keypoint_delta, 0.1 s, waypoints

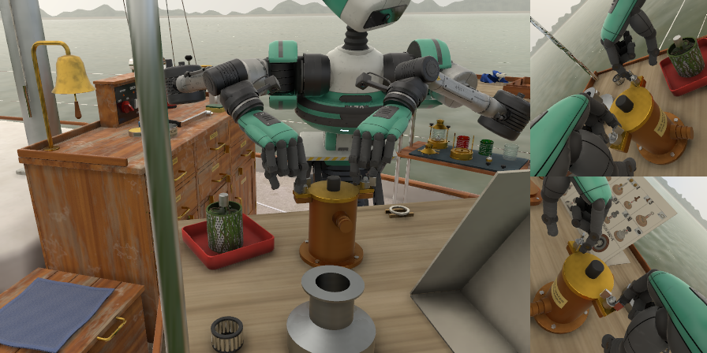R 34 284 728, 11 99 -10, 71 -15 -69, 24, tips 15 20 124, 14 75 126, 7 44 75, -10 40 66, -22 38 59. L 180 283 761, -11 99 -12, 68 16 71, 24, tips 15 -20 124, 15 -76 126, 6 -43 74, -10 -40 66, -22 -39 59. Base. Camera 1309, 0 35 94, 100 1 0

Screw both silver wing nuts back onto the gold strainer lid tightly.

R494500506503500498496502504t500500500i501495499m500500499r500500499l501500500 L502501508498498496504500503t500500500i501505499m500500500r500500500l500500500 B500500500
